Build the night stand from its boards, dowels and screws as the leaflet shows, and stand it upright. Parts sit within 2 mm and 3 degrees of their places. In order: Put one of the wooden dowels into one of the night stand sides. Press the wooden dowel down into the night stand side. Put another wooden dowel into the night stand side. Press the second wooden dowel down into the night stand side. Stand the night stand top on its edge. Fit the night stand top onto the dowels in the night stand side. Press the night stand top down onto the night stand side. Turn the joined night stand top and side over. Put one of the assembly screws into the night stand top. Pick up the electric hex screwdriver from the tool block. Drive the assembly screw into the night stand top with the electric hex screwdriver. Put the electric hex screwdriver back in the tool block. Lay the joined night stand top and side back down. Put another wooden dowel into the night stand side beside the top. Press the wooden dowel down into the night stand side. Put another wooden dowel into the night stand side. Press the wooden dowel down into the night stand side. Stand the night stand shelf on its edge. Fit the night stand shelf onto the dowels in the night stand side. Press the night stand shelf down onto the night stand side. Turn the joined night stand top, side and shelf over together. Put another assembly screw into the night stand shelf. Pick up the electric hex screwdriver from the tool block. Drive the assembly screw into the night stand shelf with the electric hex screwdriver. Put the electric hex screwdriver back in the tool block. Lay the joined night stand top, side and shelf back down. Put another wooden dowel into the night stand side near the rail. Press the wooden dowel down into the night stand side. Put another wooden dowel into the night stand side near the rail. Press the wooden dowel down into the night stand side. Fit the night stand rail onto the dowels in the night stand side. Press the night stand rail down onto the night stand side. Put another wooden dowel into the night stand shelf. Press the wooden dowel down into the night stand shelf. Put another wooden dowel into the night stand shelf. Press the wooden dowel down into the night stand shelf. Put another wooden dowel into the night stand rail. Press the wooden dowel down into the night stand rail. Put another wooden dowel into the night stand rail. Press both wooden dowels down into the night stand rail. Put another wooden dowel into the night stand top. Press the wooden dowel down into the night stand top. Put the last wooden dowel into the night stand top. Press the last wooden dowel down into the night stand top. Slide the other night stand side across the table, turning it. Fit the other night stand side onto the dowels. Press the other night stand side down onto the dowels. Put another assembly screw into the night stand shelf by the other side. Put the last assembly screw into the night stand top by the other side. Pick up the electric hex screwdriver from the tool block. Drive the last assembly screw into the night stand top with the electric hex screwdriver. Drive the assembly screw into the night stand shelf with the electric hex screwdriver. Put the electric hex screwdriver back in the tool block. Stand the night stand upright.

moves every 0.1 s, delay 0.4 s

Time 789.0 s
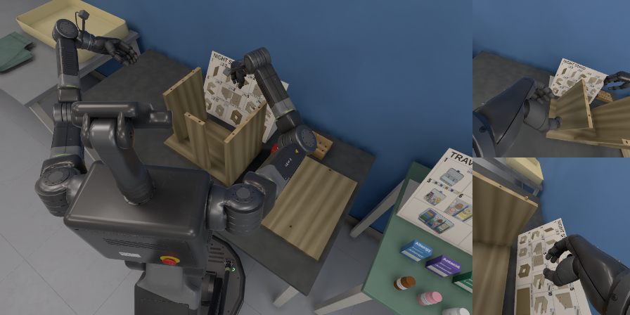C556 R502688465498600510459490591018t515531624i523563625m507564626r490540566l478539560e546674378 L395666474572558463473475407045t515483624i521423626m504424625r487423622l472421609e361668401

R553526482498511501500
R552528483498512501500
R549531485498512501500
R547534487497513500500
R544540490497513500500
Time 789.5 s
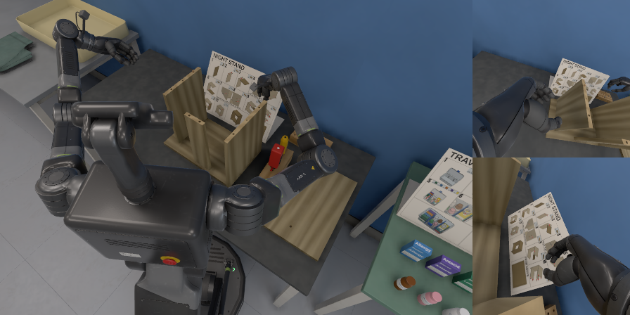C556 R528700458499600509472491596018t515531624i523563625m507564626r490540566l478539560e560679363 L395666474572558463473475407045t515483624i521423626m504424625r487423622l472421609e361668401

R540543493497512500500
R537547496497511500500
R534548499497511499500
R529548502498510499500
R524544503498508499500e492510506
